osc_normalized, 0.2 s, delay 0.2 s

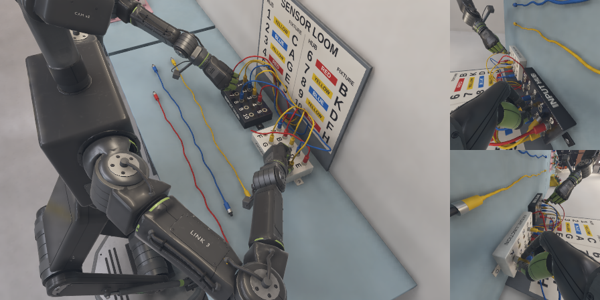R 493 -167 65, 76 -3 -64, 0 100 -5, 0, tips 19 39 123, 16 58 125, 7 45 63, -10 43 56, -22 41 51. L 489 199 75, 74 5 -67, -1 100 6, 0, tips 15 -40 124, 18 -50 125, 6 -44 68, -10 -41 61, -21 -40 55. Base. Camera 76 -614 896, 26 55 -79, 91 -42 0

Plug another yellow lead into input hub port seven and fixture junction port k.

[0.000, 0.000, 0.000, 0.000, 0.000, 0.000, 1.00, -0.008, -0.003, 0.006, 0.000, 0.000, 0.000, 0.000, 0.000, 0.000, 0.000, 0.000, 0.000, 0.000, 0.000, 0.000, 0.000, 0.000, 0.000, 0.000, 0.000, 0.000, 1.00, 0.000, 0.000, 0.000, 0.000, 0.000, 0.000, 0.000, 0.000, 0.000, 0.000, 0.000, 0.000, 0.000, 0.000, 0.000, 0.000, 0.000, 0.000]
